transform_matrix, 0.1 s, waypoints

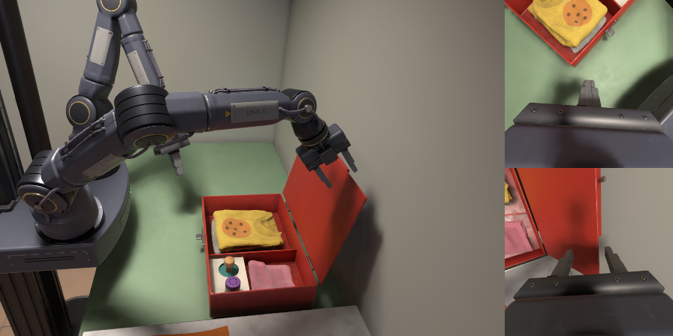R 723 -241 370, 61 0 -79, 79 0 61, 60. L 333 92 188, 25 -32 -91, -78 -62 0, 0. Base. Camera 356 -936 815, 18 84 -51, 98 -17 7
right matrix: -0.005 0.789 0.614 0.723 1.000 0.005 0.002 -0.241 -0.002 0.614 -0.789 0.370; gripper: 0.060
left matrix: 0.566 -0.784 0.253 0.333 -0.717 -0.620 -0.318 0.092 0.406 -0.002 -0.914 0.188; gripper: 0.000
base: 0.000 0.000 0.000

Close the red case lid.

right matrix: -0.004 0.788 0.615 0.733 1.000 0.004 0.001 -0.241 -0.002 0.615 -0.788 0.357; gripper: 0.052
left matrix: 0.569 -0.784 0.248 0.333 -0.720 -0.620 -0.310 0.093 0.397 -0.002 -0.918 0.189
base: 0.001 0.000 0.000
